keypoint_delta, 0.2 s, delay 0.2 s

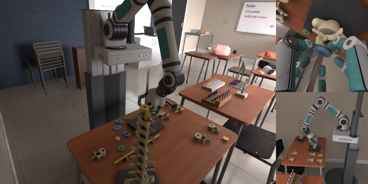R 70 453 733, -37 84 40, -89 -20 -40, 55, tips 0 -35 146, 31 -10 145, 21 29 146, -21 29 147, -34 -11 146. Base. Camera 574, 2 44 90, 100 -5 0

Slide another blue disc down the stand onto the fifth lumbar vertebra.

R511464488522512482511517481t500500500i506498502m501501500r500500500l499499500 B500500500
